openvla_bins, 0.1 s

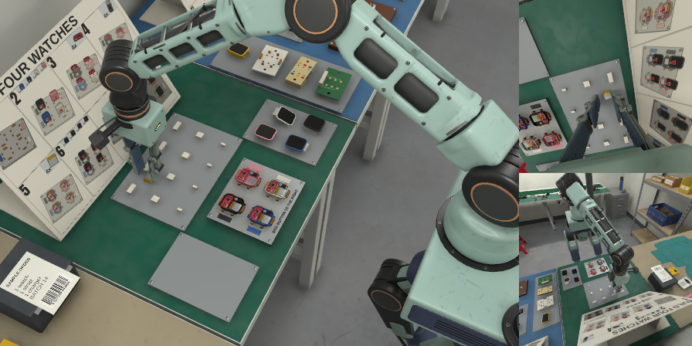R -222 -11 1305, 0 58 82, -90 -36 26, 28. Base. Camera 1114, 0 -57 -82

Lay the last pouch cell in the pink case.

127 128 129 128 126 127 52 128 128 128
